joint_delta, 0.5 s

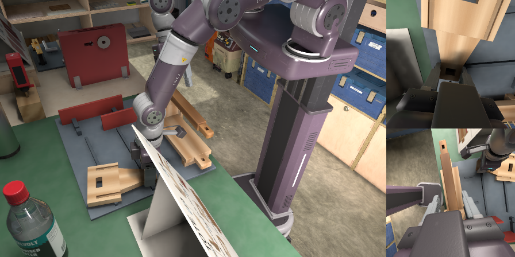R joints -29 45 -3 109 -128 -32 60, 395 103 217, -10 42 -90, 97 23 0, 54. L joints 8 57 37 57 2 25 -12, 522 251 32, 7 0 -100, -5 -100 0, 47. Torso joints 872. Camera 594 810 656, -26 -73 -63, -95 30 4

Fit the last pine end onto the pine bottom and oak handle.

L505376550575576414422499
